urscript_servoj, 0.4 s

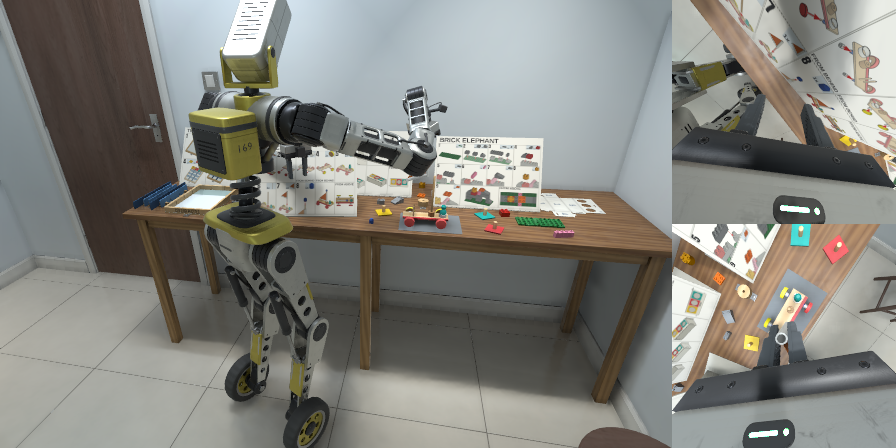R joints 61 42 -42 93 -130 104 48, 549 -294 278, 33 -11 -94, -31 -95 0, 11. L joints 55 41 -67 130 -111 105 155, 310 130 182, 0 0 -100, 96 -28 0, 51. Torso joints 459. Base. Camera -645 -906 643, 67 60 -44, 65 -76 -3
servoj([1.0562, 0.7270, -0.7296, 1.6173, -2.2682, 1.8098, 0.8452]) # right
rq_move(229) # right
servoj([0.9595, 0.7142, -1.1660, 2.2700, -1.9360, 1.8356, 2.6993]) # left
rq_move(137) # left
set_torso([0.459])
set_base([0.000, 0.000, 0.0000])

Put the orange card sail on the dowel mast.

servoj([1.1785, 0.7025, -0.8851, 1.5283, -2.2659, 1.8350, 1.1520]) # right
rq_move(251) # right
servoj([0.9607, 0.7142, -1.1646, 2.2701, -1.9334, 1.8368, 2.6997]) # left
set_base([0.000, 0.000, -0.0002])
